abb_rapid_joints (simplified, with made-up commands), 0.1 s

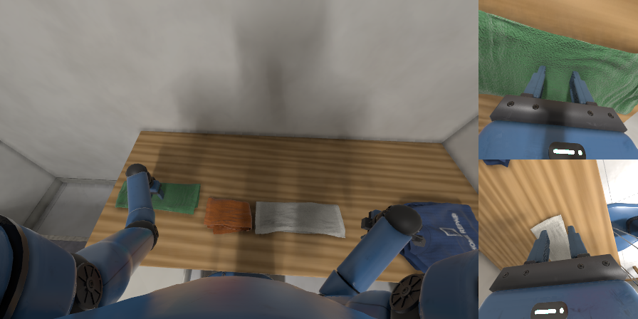R joints 43 -7 125 -1 -106 -116, 320 -446 994, 13 -15 -98, -94 28 -17, 38. L joints 28 21 59 0 -80 -28, 495 439 819, 0 0 -100, -1 100 0, 49. Torso joints 797. Base. Head 3 54. Camera 103 4 1712, 58 3 -81, 5 -100 0
T_ROB_R: MoveAbsJ [43.1,-7.5,125.5,-1.2,-106.4,-116.3], v10, fine, tool0;
T_ROB_R: g_MoveTo 37.7;
T_ROB_L: MoveAbsJ [28.5,21.2,58.6,0.3,-79.8,-28.1], v10, fine, tool0;
T_ROB_L: g_MoveTo 48.7;
Set_torso [796.5];
Set_base [0.0,0.0,0.0];
Set_head [2.9,54.4];

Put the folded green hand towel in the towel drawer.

T_ROB_R: MoveAbsJ [42.8,-7.4,125.4,-1.3,-106.4,-116.1], v20, fine, tool0;
T_ROB_L: MoveAbsJ [28.3,22.1,56.9,0.2,-79.0,-27.9], v80, fine, tool0;
T_ROB_L: g_MoveTo 38.7;
Set_base [-0.1,-0.1,0.0];
Set_head [2.8,54.4];
